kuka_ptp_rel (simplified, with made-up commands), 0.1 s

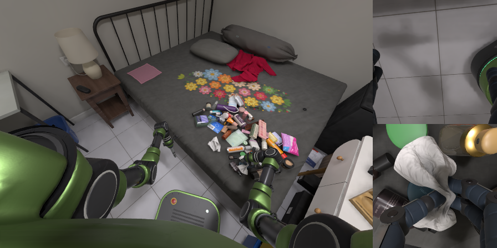R joints 23 6 80 38 -96 73, 479 -313 41, 3 -1 -100, -10 -99 1, 0, tips 0 6 140, 12 19 144, -12 19 145. L joints 10 13 63 24 -106 36, 483 247 -7, 5 0 -100, -69 -73 -3, 126, tips 0 75 145, 12 -74 147, -12 -74 147. Torso joints 453. Base. Camera 102 18 947, 55 14 -82, 25 -97 0

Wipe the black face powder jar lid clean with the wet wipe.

R: PTP_REL {A1 0.02, A2 -0.50, A3 3.26, A4 0.36, A5 -1.75, A6 1.79}
L: PTP_REL {A1 0.01, A2 -0.07, A3 0.14, A4 0.01, A5 -0.04, A6 0.00}
